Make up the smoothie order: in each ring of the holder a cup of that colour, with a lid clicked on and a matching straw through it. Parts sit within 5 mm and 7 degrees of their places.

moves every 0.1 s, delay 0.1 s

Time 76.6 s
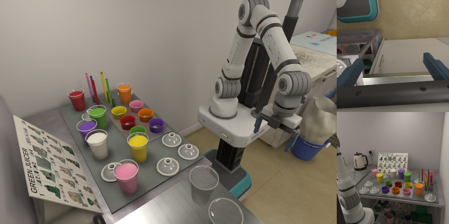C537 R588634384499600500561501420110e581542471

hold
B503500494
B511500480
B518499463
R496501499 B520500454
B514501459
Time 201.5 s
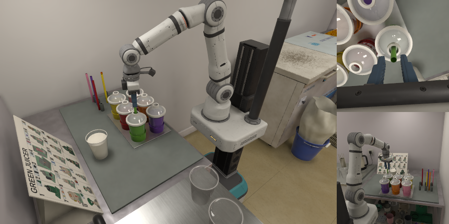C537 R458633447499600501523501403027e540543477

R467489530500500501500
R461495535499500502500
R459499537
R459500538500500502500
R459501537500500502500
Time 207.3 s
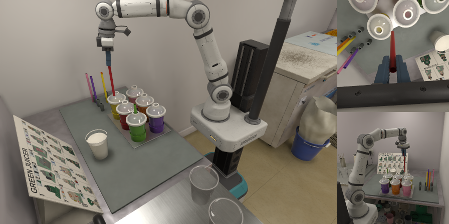C537 R430601477490599499523501403011e527547484

R535495478
R523497485
R510499493
hold
hold
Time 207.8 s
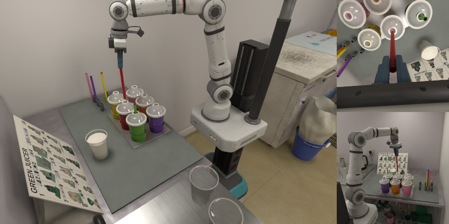C537 R443599468490599498523501403011e541543483

R500500501
R500501500
R500506500
R500512500
R500519501
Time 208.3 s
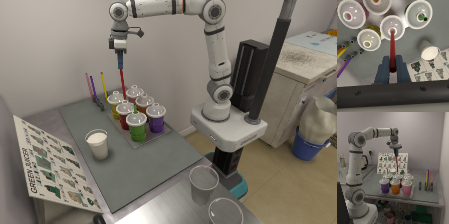C537 R443601469490599498523501403011e541543483

R500526500
R500537500
R500546500
R500552500
R500554500
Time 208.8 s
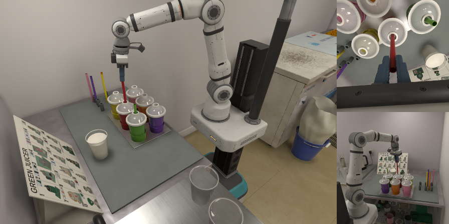C537 R443618469490600498523501403011e540543483

R500552500
R500546500500500501500
R500534501
R500523501
R500511500
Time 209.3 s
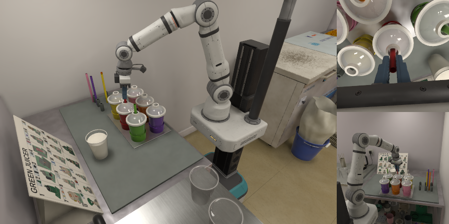C537 R443641469490599498523501403011e534545482

hold
hold
hold
R500501500500500500516
hold
hold
